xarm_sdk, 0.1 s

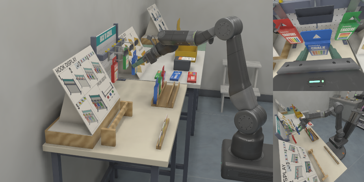R 678 -260 977, 83 2 -55, 3 -100 0, 69. Base. Camera 243 1537 1508, 22 -91 -35, -97 -24 1
arm.set_servo_cartesian([677.7, -259.5, 976.6, 179.7, -56.4, 1.8])
arm.set_gripper_position(532)
base.move(0.0, 0.0, 0.0)

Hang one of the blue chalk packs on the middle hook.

arm.set_servo_cartesian([687.8, -259.9, 975.6, 179.5, -56.5, 2.0])
arm.set_gripper_position(487)
base.move(0.1, 0.0, 0.0)
